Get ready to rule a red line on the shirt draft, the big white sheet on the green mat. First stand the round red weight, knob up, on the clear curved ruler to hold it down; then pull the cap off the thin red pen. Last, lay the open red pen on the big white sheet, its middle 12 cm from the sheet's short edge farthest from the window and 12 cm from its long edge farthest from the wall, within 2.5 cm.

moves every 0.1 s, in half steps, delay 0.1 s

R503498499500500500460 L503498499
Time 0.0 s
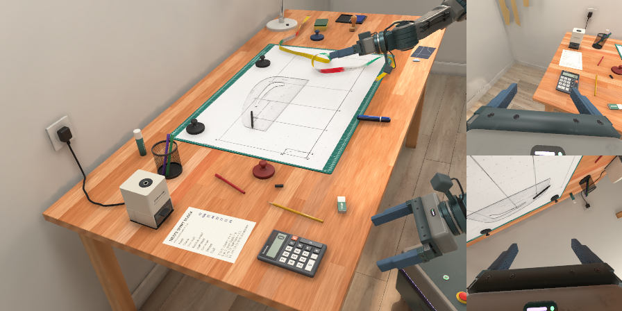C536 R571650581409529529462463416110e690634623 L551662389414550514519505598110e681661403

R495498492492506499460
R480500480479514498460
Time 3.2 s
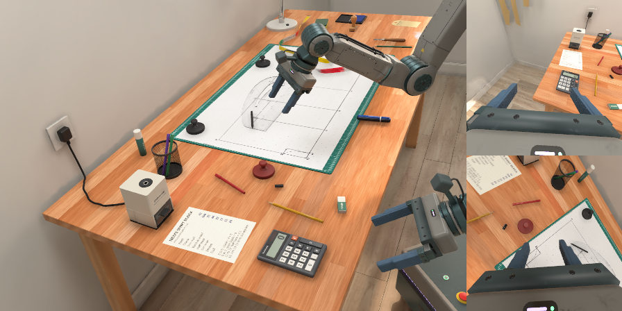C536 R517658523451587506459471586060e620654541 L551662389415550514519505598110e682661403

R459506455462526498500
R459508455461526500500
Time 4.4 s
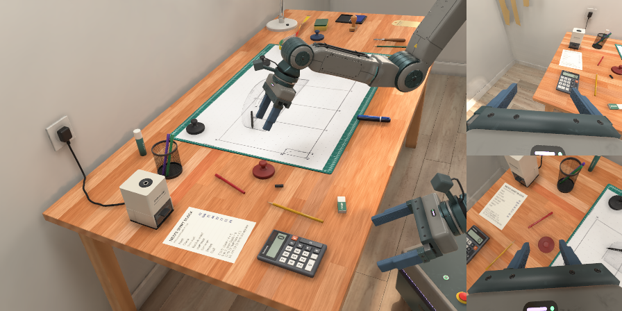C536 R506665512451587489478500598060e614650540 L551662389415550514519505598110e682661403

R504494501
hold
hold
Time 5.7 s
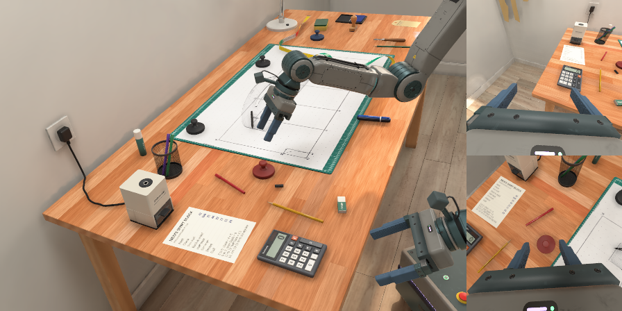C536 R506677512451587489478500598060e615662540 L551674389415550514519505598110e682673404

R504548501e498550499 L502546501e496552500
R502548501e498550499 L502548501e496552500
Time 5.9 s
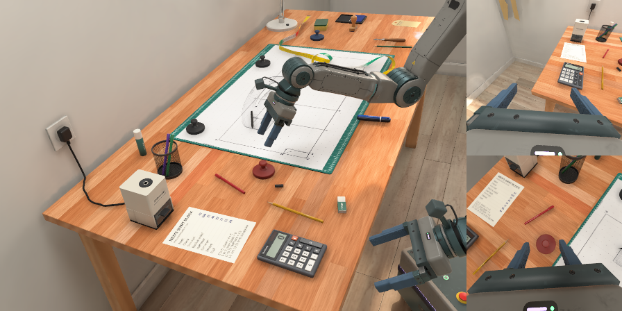C536 R506681512451587489478500598060e615666540 L551679389415550514519505598110e682677404

R502546501e496550499 L501544503e496552500
R502536501e493548497 L502536501e494550498
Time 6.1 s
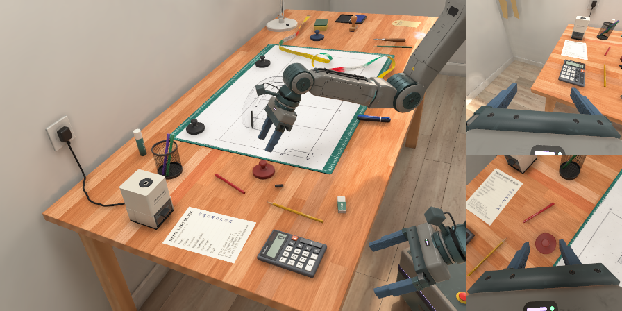C536 R506686512451587489478500598060e615671540 L551683389415550514519505598110e682682404

R502520501 L502520501
L502506501
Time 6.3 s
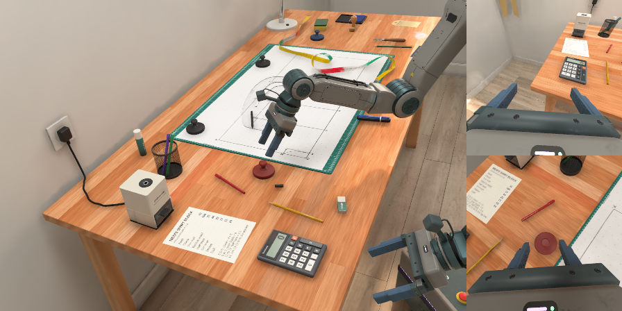C536 R506689512451587489478500598060e614675540 L551686389414550514519505598110e682686403

hold
hold
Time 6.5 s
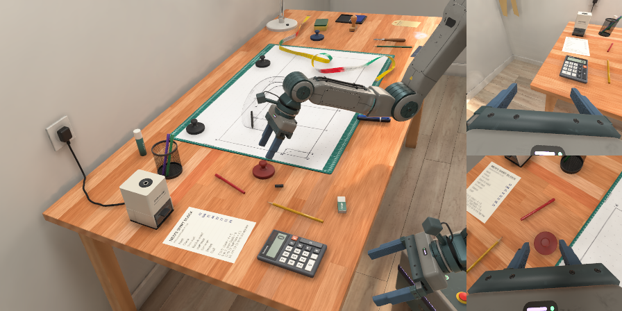C536 R506690512451587489478500598060e614675540 L551687389414550514519505598110e682686403

hold
hold
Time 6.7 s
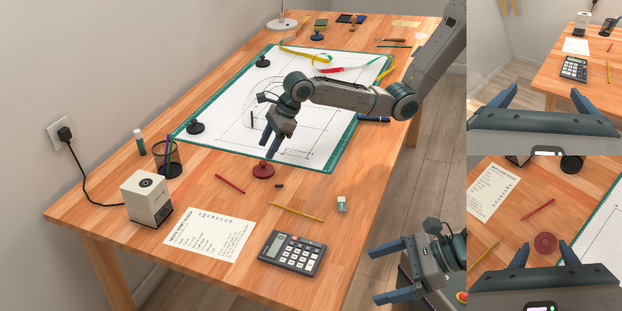C536 R506690512451587489478500598060e614675540 L551687389414550514519505598110e682686403

R496518500
R490538498
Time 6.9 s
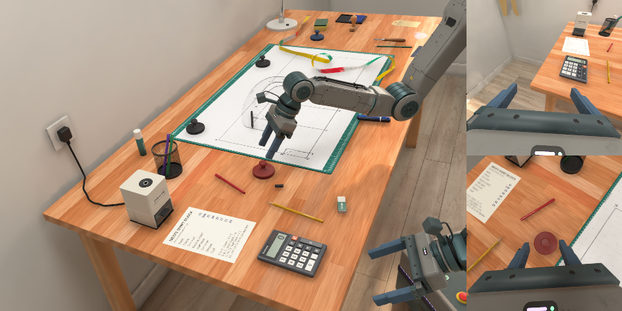C536 R506690512451587489478500598060e614675540 L551687389415550514519505598110e682686403

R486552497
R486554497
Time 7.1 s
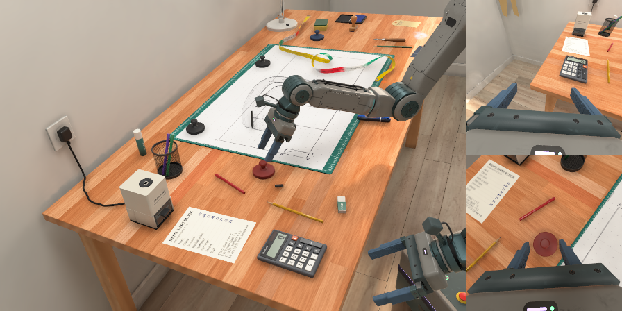C536 R504695512451587489478500598060e614675539 L551687389415550514519505598110e682686403

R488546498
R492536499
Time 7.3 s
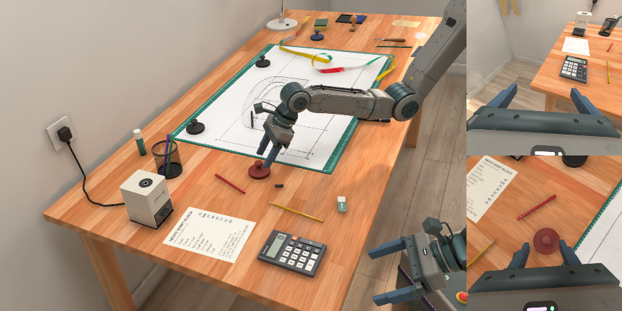C536 R503700511451587489478500598060e615675539 L551687389415550514519505598110e682686403

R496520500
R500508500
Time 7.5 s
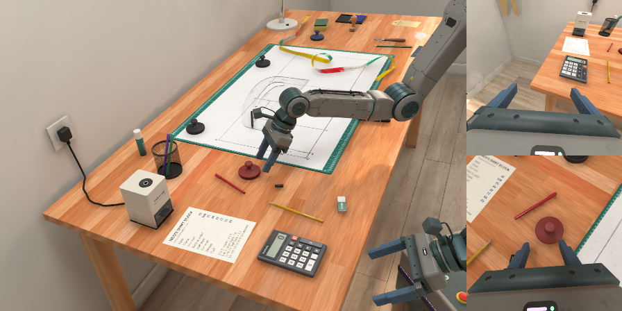C536 R502702511451587489478500598060e615675539 L551687389415550514519505598110e682686403

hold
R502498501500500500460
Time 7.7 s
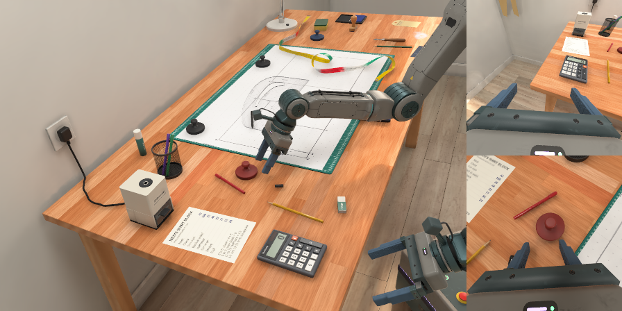C536 R502703511451587489478500598060e615675539 L551687389415550514519505598110e682686403

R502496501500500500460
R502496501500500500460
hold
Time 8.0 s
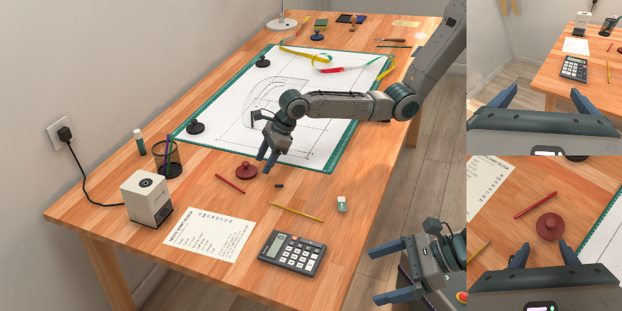C536 R502703511451587489478500598060e615675539 L551687389415550514519505598110e682686403

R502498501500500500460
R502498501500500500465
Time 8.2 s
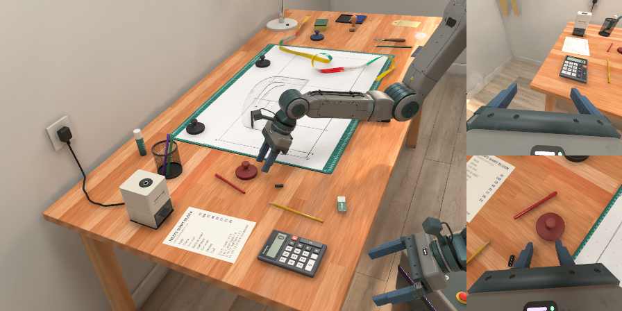C536 R502703511451587489478500598024e615675539 L551687389415550514519505598110e682686403

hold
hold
